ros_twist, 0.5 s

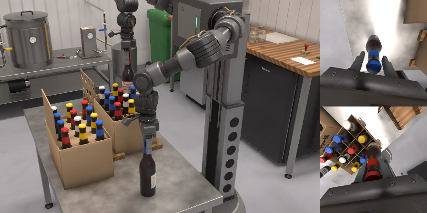R 390 -166 388, 0 -1 -100, -47 -89 1, 33. L 521 398 226, -1 0 -100, -22 -98 0, 50. Base. Camera 980 1502 988, -38 -81 -44, -91 42 0

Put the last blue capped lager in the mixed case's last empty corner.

right_twist: {linear: {x: 0.006, y: 0.004, z: -0.147}, angular: {x: -0.03, y: 0.04, z: 0.00}}
right_gripper: {position: 0.000}
left_twist: {linear: {x: 0.001, y: 0.000, z: -0.025}, angular: {x: 0.00, y: 0.00, z: 0.00}}
left_gripper: {position: 0.001}
cmd_vel: {linear: {x: 0.000, y: 0.000}, angular: {z: 0.000}}
